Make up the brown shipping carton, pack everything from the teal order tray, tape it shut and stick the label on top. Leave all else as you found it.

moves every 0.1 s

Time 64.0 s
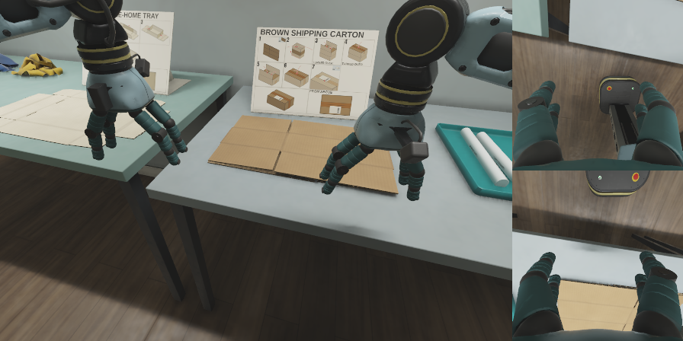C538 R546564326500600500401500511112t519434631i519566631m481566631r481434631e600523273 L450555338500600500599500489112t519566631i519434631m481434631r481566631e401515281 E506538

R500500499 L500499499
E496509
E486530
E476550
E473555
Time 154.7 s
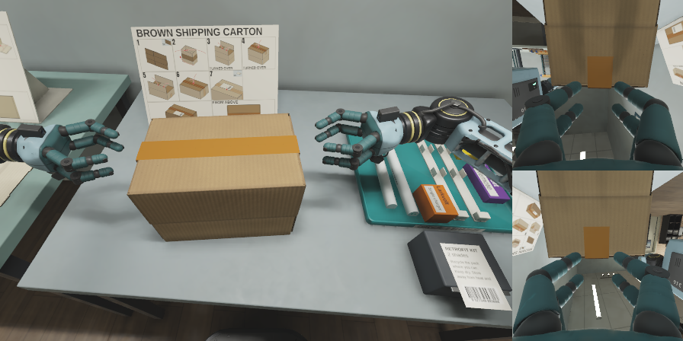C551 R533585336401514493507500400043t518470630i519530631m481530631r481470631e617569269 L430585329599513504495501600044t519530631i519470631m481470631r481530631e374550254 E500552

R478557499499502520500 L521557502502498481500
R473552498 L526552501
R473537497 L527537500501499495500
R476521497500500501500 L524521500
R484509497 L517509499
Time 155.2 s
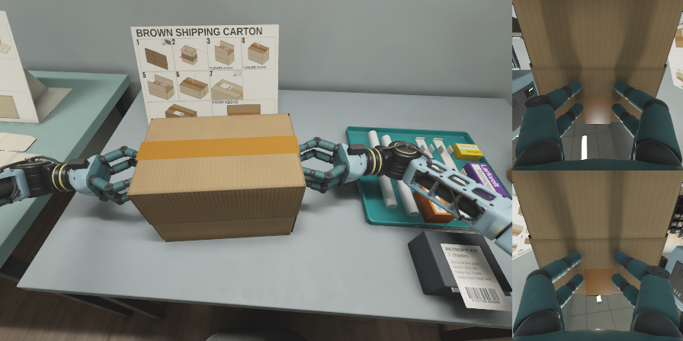C551 R524601335400500494506500400043t518470630i519530631m481530631r481470631e610582270 L439601330600499506494500600044t519530631i519470631m481470631r481530631e378555265 E500552

R491501498499500500500 L510501499499500501500
R496493498495500500500 L505493499494500500500
R497487498489500499500t500500501r500499501 L505486500489500500500i500499501
R497481498485500499500m500501501 L506481500485500499500m500499501
R498479497481500499500i500501501 L507479499481500499500
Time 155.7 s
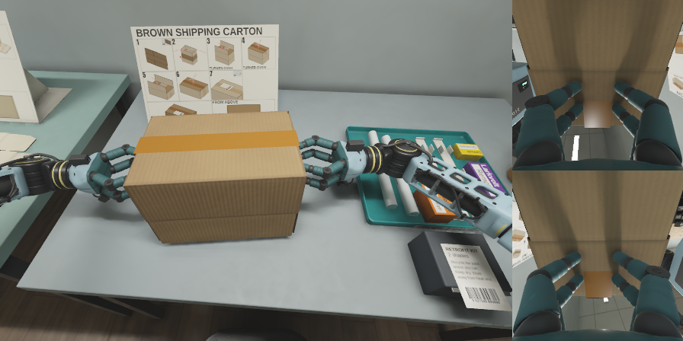C551 R524597335400500495505489401043t518470631i519529631m481529631r481470631e610581270 L440598330600500506494511599044t518530631i519470631m481470631r481530631e377554264 E500552

R501477496474500499500 L509476499473501498500
R504476496465500498500m500502501e509481501 L513476499465501498500t500500501r500501501e497497493
R507480496459500498500 L516480500459501498500
R510487495456501498500 L519487500456501498500i500499501
R513496493454501498500i500502501m500502501 L522496500454502498500m500499501
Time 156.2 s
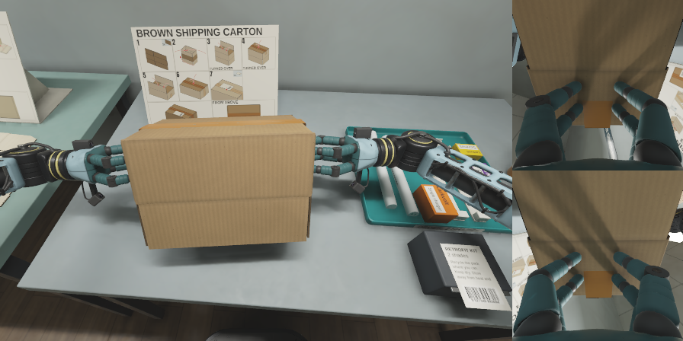C551 R527591335400500496503444417043t519470631i519529631m481529631r481470631e614575270 L443591330600500505496556583044t518530632i519470631m481470631r481530631e376553262 E500552

R516502493454501499500 L525502500454502498500
R518506493454502499500m500503501 L528506500454502498500
R520506492454502499500m500503500r500499500 L529506500454502499500
R521505492454502499500 L531506500454503499500r500501500
R522504491454502499500r500498500 L532505500454503500500
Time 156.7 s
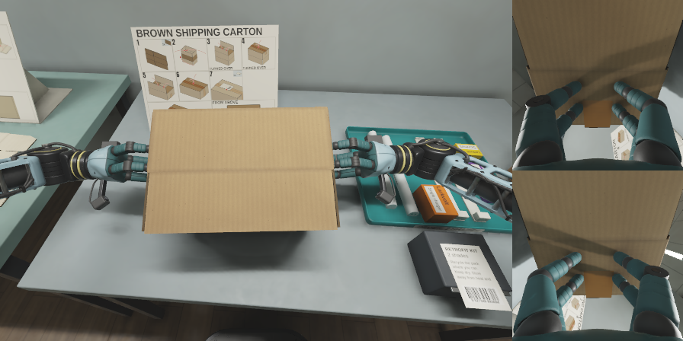C551 R536593332400500498500406466043t519470631i519529631m481530631r481470631e618570266 L452593331600500502500594535044t519530632i519470631m481470631r481530631e378553266 E500552

R523504491454502500500 L533505500454503500500t500500499e509504517
R524505492454503500500i500503500 L533505500453503500500i500498500
R524505492454503501500 L533506500453502501500m500498500
R524505492454505501500 L533506499454501502500
R524508491454509499500r500499501 L531509499454496504500e505501508
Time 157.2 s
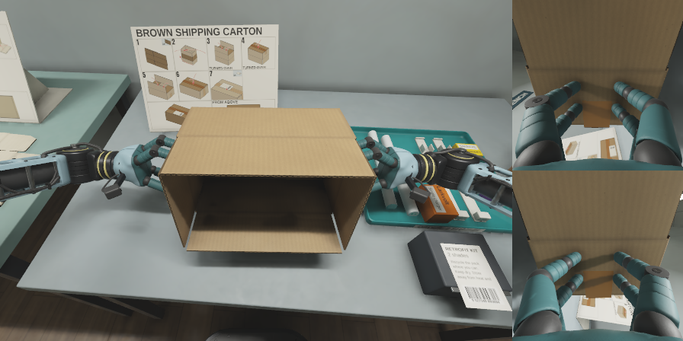C551 R547596330400501503500404527043t519470631i519529631m481531631r481469631e621566260 L463596331600500499500596473044t519530631i519469631m481469631r481530631e382554273 E500552

R524510490453514496500 L529511498454492507500
R523512490453517493500m500499500r500501500 L527513497454488511500t500501501m500500501r500501500
R521514491453518491500 L525514497455487515500m500501500e498494497
R519516492453517488500i500504501 L522516498455488517500i500500502e499491500
R516519494453515487500m500499500 L520519499455489519500e503490507
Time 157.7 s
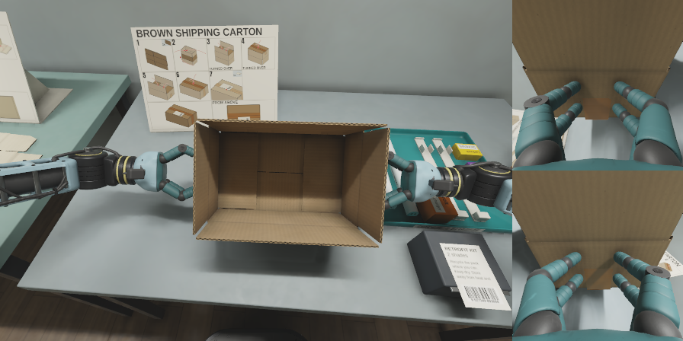C551 R557602327403519518503438578043t518470631i519529630m481531631r481470631e625559251 L471602332598518508495562422044t519530631i519470631m481469631r481531631e381553273 E500552

R513522496453513485500e502492491 L518523500455491521500r500499500e510484516
R510525497455511485500e501496502 L516525501457493522500
R505524498462507488500t501500501i500504502 L513524501464496518500
R501521500470504492500 L510521501471498513500
R498520500476502496500 L507520500477500508500
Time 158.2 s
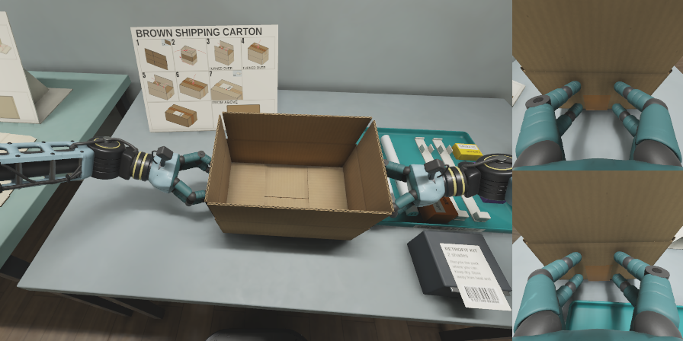C551 R563612326410541512506485599043t518471631i519530631m481530631r481470631e625557250 L475612332591541500494514401044t518530631i519469631m481470631r481530631e386547280 E500552

R496519500480501498500 L506518499481500505500
R495515500486501499500 L506515499487501503500
R495510500 L505511498
R498505499 L501506498i500501500
R503501498t500498500 L496502498
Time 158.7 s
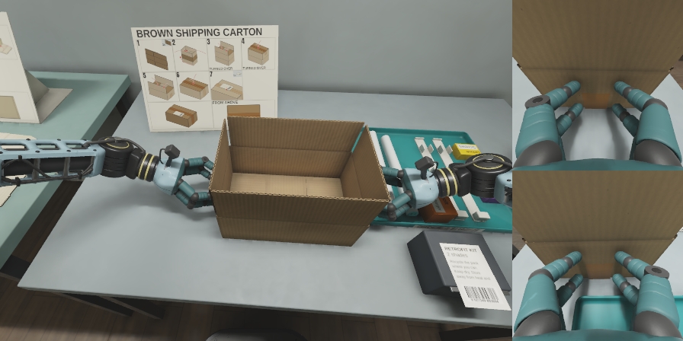C551 R563617326410543506507500600044t519471631i519532632m481530631r481470631e624560255 L475617333590542494494500400045t519530631i519469631m481470631r481530631e390548285 E500552

R512493498501500499500i500502500 L487492500502501502500
R521480498506500499500 L479480501506501501500i500502500
R525462497518499498500i500498499 L475463499517502500500i500501500e476490469
R522448496530497497500t499501500i500497499 L476451497528504498500e472493461
R511447496537490496500 L483448495535510498500e474496461
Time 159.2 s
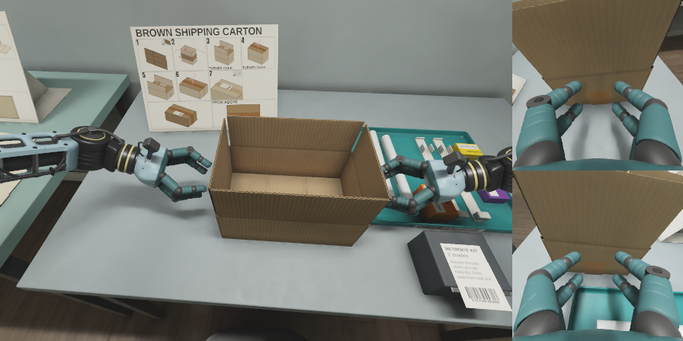C551 R570606326411543513505480598045t519470631i519531631m481530631r481470631e626555248 L467606332590543500491519402044t519531631i519470632m481470631r481530631e384545277 E500552

R499453498540483496500 L491451494538516498500e482501471
R488464501539476495500 L499459493538522499500
R481472502538473494500 L503466492538526500500
R478476502537471493500 L504471491537529501500
R478478500537470492500 L504473489536530502500
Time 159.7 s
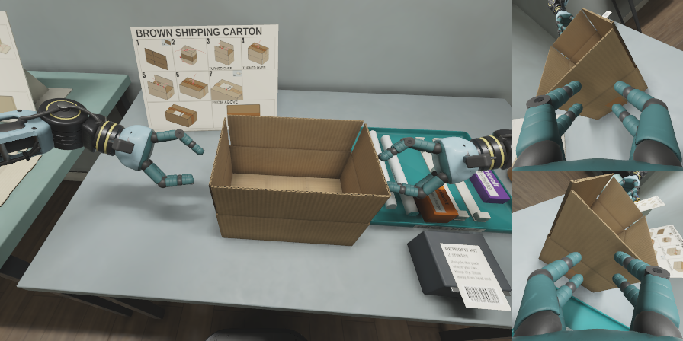C551 R566592326411545507473435571044t518470631i519530631m481530631r481470631e626553247 L467591329590544495465563431044t519531631i519470632m481470631r481530631e380544269 E500552

R479478499537469492500 L503475489536530502500
R481478499536469492500 L501476489536530503500
R482478500536469492500 L499477490536531503500
R483478500535469492500 L496478491535531503500
R484479500535468492500 L494480492535531504500
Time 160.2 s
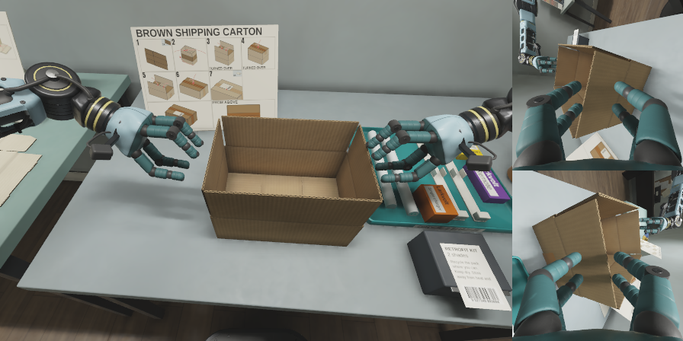C551 R559585326415553496447418522044t518470631i519530631m481530631r481470631e625554254 L467583326584552483445582481044t519531631i519470632m481470631r481530631e381542271 E500552

R486479499535468491500 L492480494535531504500
R488479500535467491500 L491481495535531505500
R489479500534467490500 L489481496534531505500
R490478500534467490500 L487481497534532506500e504486502
R492478500533467490500e492493521 L485481498534532507500e503488501
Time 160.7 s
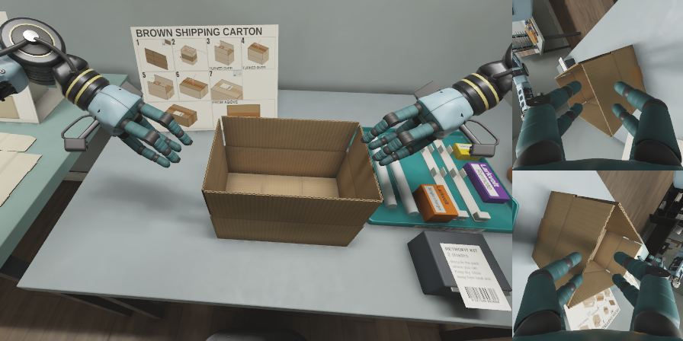C551 R554577326428569488443432454044t518470631i519530631m481530631r481470631e623554262 L463575324570568479447570548044t519531631i519470632m481470631r481530631e382539271 E500552

R493477500532466489500 L483480500534532508500e503487500
R494476501532466488500 L481480501533532509500
R495476501531465487500 L478479503532532510500
R497475502530465487500 L476478504532532511500
R498474502529465486500 L474476505531531512500
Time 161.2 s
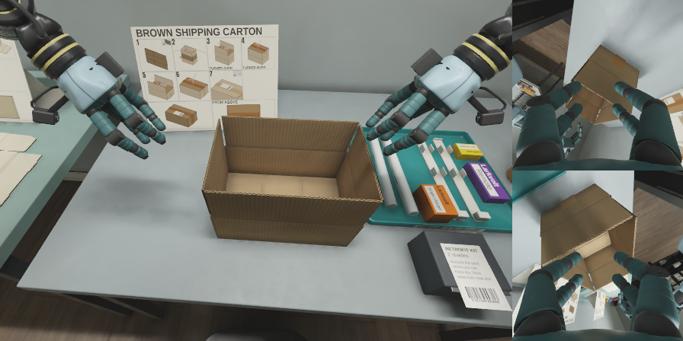C551 R553568327446584491468470410044t518470631i519530631m481530631r481470631e619551270 L454568325553584487472532590044t519531631i519470632m481470631r481530631e382534270 E500552

R499474502527466485500 L474475506530530513500
R500477501523471486500 L477478505525526512500
R500482500518477489500 L481482504520521511500
R500488500512485493500 L487488503513513507500
L493493501507507504500
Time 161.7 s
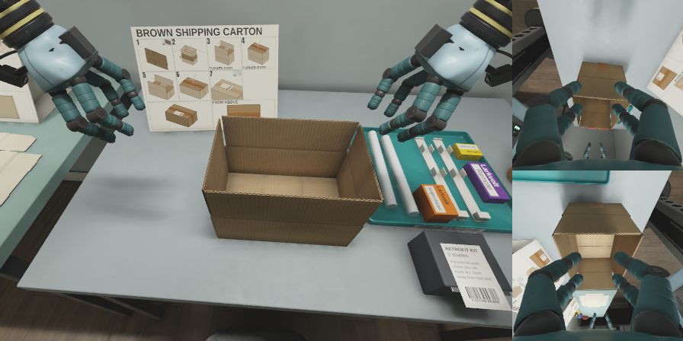C551 R553561328462592499499499400044t518470631i519530631m481530631r481470631e616547275 L446561328538592499499501600044t519531631i519470632m481470631r481530631e382532269 E500552

hold
hold
hold
hold
B499497502
B498488508
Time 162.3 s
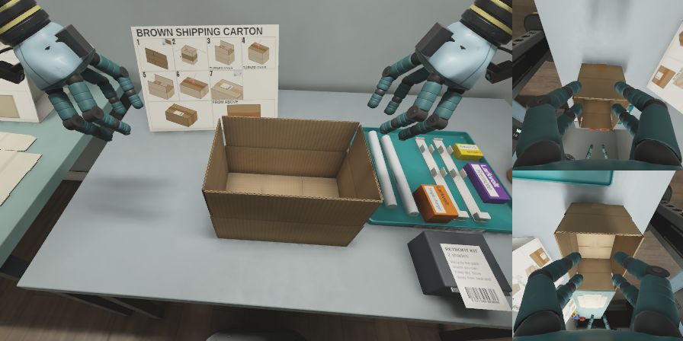C551 R553560328463593500500500400044t518470631i519530631m481530631r481470631e616547275 L446560328538593500500500600044t519531631i519470632m481470631r481530631e382531269 E500552

B496474518
B493461527
B491450534
B491442539
B490437543
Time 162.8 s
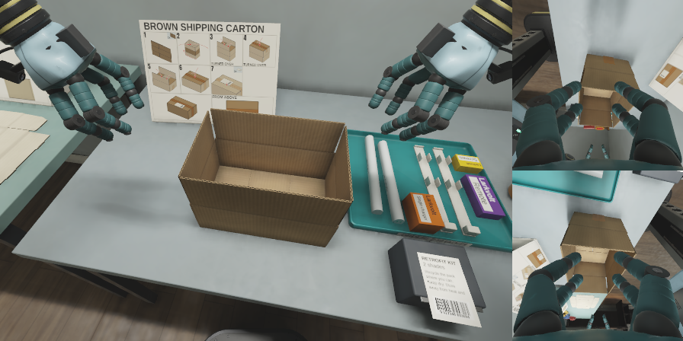C551 R554560328462593500500500400044t518470631i519530631m481530631r481470631e616547276 L446560328537593500500500600044t519531631i519470632m481470631r481530631e382531269 E500552

L500501501 B490437544
B490439542
B491444538
B492452533
B494463526
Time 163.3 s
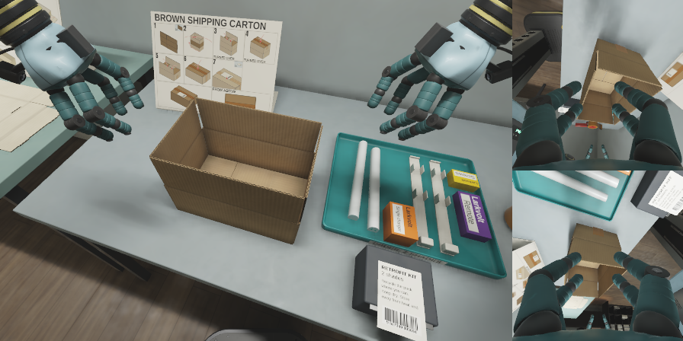C551 R553560328462593500500500400044t518470631i519530631m481530631r481470631e613547275 L445560328537593500500500600044t519531631i519470632m481470631r481530631e380532270 E500552

B496476517
hold
hold
hold
hold
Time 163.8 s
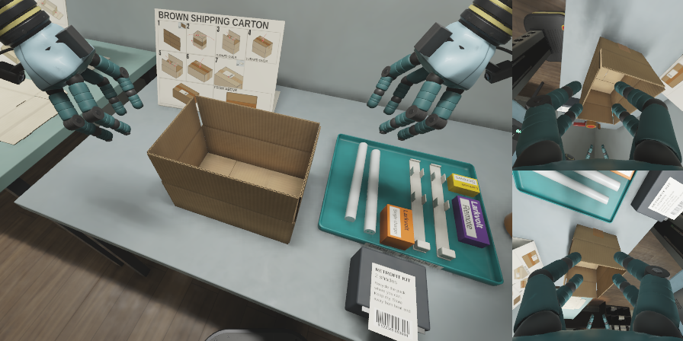C551 R553560328463593500500500400044t518470631i519530631m481530631r481470631e616547276 L446561328538593500500500600044t519531631i519470632m481470631r481530631e383532268 E500552

hold
hold
hold
hold
hold
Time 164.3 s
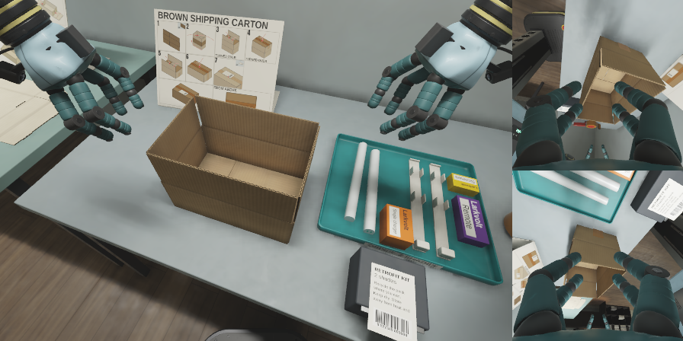C551 R553560328462593500500500400044t518470631i519530631m481530631r481470631e616547275 L446560328537593500500500600044t519531631i519470632m481470631r481530631e382531268 E500552

hold
hold
R507500500498507499500t500501500i500499500m500499500r500501500 L497497496504505499500t500505500i500494500m500495500r500506500
R515500503495515498500t500506499i500492499m500492499r500508499 L492495493508511498500
R527504505491527496500t500504500i500496500m500496500r500504500 L486493489514519497500t500516500i500483500m500483500r500517500
R536510508488537495500t500509498i500488497m500487497r500513497 L482491486519525496500t500525500i500474500m500474500r500526500
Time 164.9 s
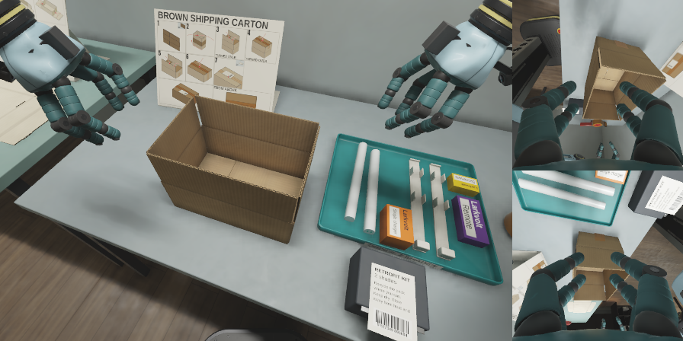C551 R558561329465594501483494402035t518475631i519525631m481525631r481475631e616546274 L443559326540592504513491599066t519542632i519459632m481459632r481541632e380533266 E500552

R543523509487544493500t501500500i500501500m500501500r500499500 L479490484522529497500t500530498i500466497m500465497r500534497
R547535510486548492500t500498500 L478490484524530498500t500537488i500462488m500462488r500538488
R549544511486550491500m500505501r500495501 L477491483525531499500t500530486i500468486m500468486r500532486
R549548511487551491500i500502501 L477492483526530501500
R549551511489551491500 L476493482527530503500
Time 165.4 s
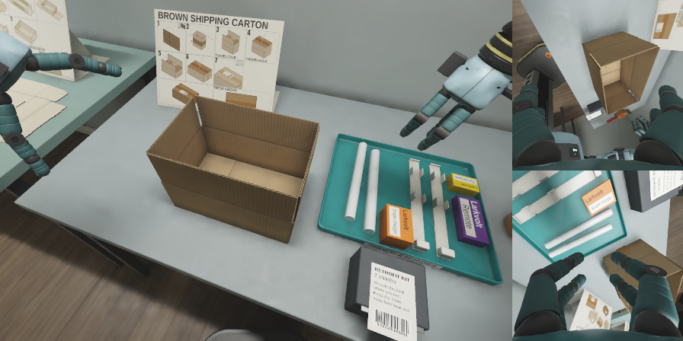C551 R577576334475597502426483435036t518474631i519526631m481526631r481474631e620549268 L435555321546587517549460577112t519586619i519414620m481414620r481586620e374540254 E500552

R549552511490551490500 L477493482527529504500
R550552511491551489500 L477494481527528506500
R550552511492551489500 L478494481526526507500
R549552511493550488500 L481496483523522507500i500500499
R546549511495548488500 L485497486518518507500
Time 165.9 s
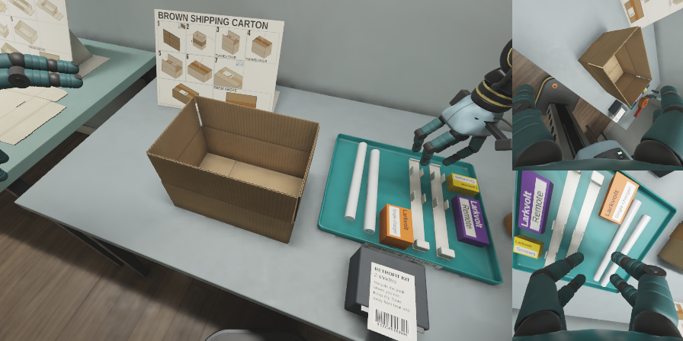C551 R596596339490600501400490499036t518474631i519526631m481526631r481474631e622552265 L426553314547583531574444538112t519587618i519413618m481412618r481588618e372548240 E500552

R539541509496540490500 L491498491511511505500
R530531507498531492500
R518519504499519494500 L499499498502502501500
R509510502
hold
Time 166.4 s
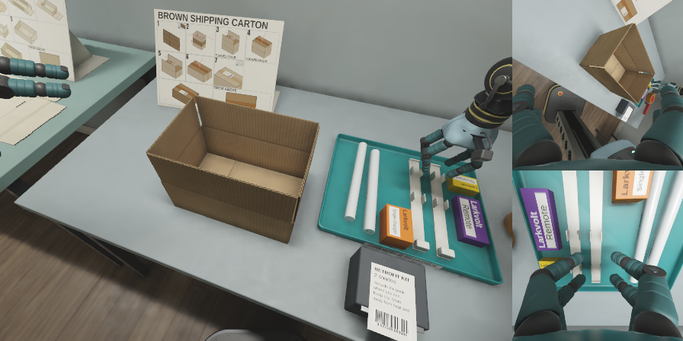C551 R606606341500600500406500533036t518474631i519526631m481526631r481474631e621555266 L424553313547582533578444528112t519587618i519414618m481412618r481588618e372550237 E500552

hold
hold
hold
R500509498
R499520496
R499535493
